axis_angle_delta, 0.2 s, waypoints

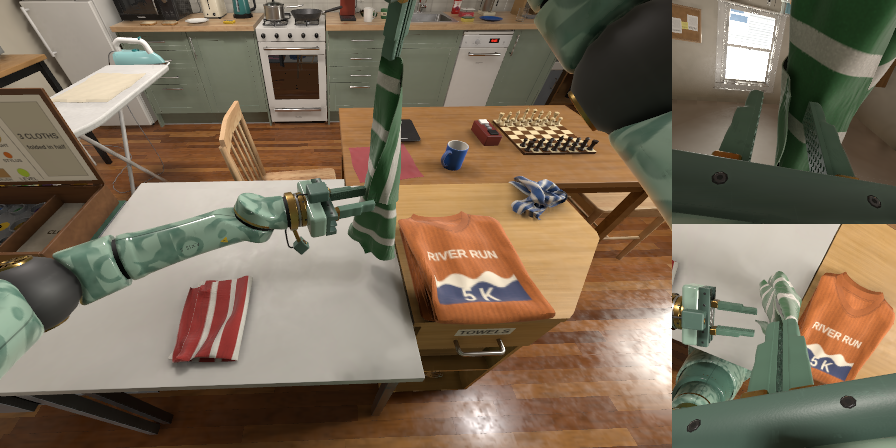R 609 -82 1288, 24 6 -97, 65 -75 11, 1. L 548 -53 1047, 32 -94 -6, 95 32 3, 35. Base. Head 0 46. Camera 140 0 1396, 70 0 -72, 0 -100 0

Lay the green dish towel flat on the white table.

right position: 0.1 0.0 0.0; rotation: 0.55 0.06 -0.83 0.6; gripper: 0.0
left position: 0.4 -0.7 -0.2; rotation: 0.84 -0.43 -0.32 0.1
base: 0.0 0.1 0.0
